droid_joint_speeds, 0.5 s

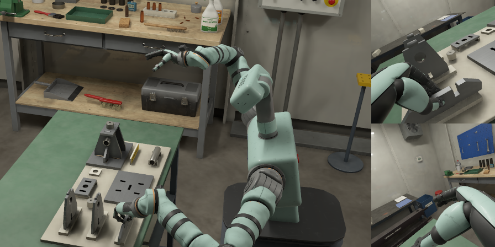R joints 125 92 -68 127 -158 109 -70, 531 -265 404, 85 33 -41, 40 -91 11, 81, tips 13 -10 103, 18 89 104, 3 90 105. L joints 39 81 -19 120 87 -62 70, 530 257 69, 7 -39 -92, -100 4 -9, 3, tips 13 -29 104, 17 -45 106, 3 -45 105. Torso joints 162. Base. Camera 269 1644 1241, 5 -87 -49, -99 -9 6

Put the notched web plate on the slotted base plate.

[0.00, 0.01, 0.00, 0.00, 0.00, 0.00, 0.00, 0.00, 0.000, 0.000, 0.000, 0.000, 0.000, 0.000, 0.000, 0.000, 0.000, 0.10, 0.03, -0.01, 0.02, 0.07, -0.08, 0.07, 1.00, 0.000, 0.000, 0.000, 0.000, 0.000, 0.000, 0.000, 0.000, 0.000, 0.000, 0.000, 0.000, 0.000]
